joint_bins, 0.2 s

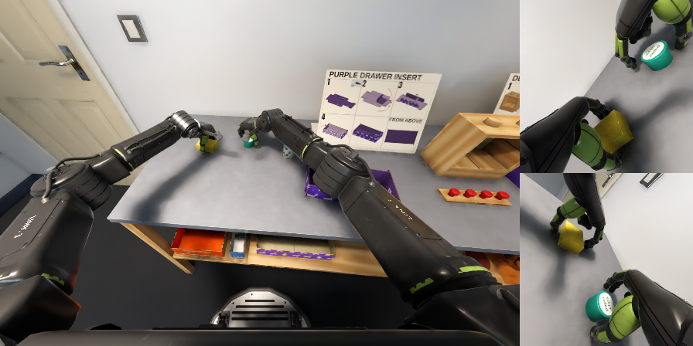R joints 76 -5 -70 27 71 -37 -20, 724 49 24, 27 3 -96, 69 69 21, 71, tips 15 3 124, 24 90 125, 6 90 125, -10 40 67, -21 39 60. L joints 74 32 -77 66 47 -51 26, 699 228 20, 16 17 -97, -96 24 -12, 73, tips 15 -3 124, 24 -91 125, 6 -91 125, -9 -40 66, -22 -39 60. Torso joints 312. Base. Head 0 48. Camera 102 2 498, 67 0 -74, 0 -100 0

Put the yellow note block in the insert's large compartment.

128 128 128 128 128 128 128 188 129 128 128 128 128 128 128 128 128 128 128 128 128 128 128 128 128 128 128 128 128 128 194 128 128 128 128 128 128 128 128 128 128 128 128 128 128 128 128 128 128 128 128 128
